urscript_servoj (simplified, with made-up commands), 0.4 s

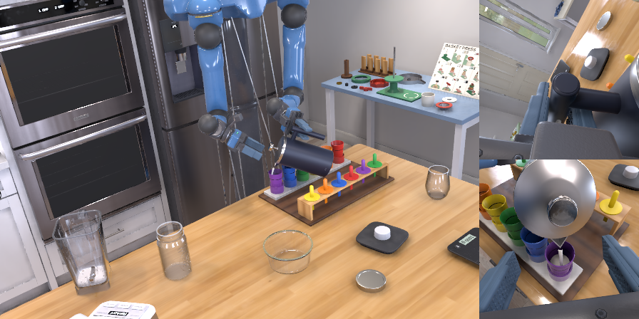R joints 32 -1 116 57 -96 106, 488 -249 195, 55 64 -53, 81 -57 15, 94. L joints -46 13 97 -59 -53 -16, 597 -106 265, 98 -4 -17, -18 -32 -93, 24. Torso joints 826. Base. Camera 2049 -1092 1049, -81 39 -44, 48 87 -11
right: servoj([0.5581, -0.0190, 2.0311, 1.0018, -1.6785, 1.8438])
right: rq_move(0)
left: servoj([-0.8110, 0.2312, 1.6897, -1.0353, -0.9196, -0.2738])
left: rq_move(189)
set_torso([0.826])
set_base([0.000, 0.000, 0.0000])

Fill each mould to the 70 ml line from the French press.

right: servoj([0.5600, -0.0226, 2.0355, 1.0033, -1.6793, 1.8428])
left: servoj([-0.8209, 0.2303, 1.6972, -1.0537, -0.9455, -0.2591])
left: rq_move(255)
set_base([0.000, 0.000, -0.0001])
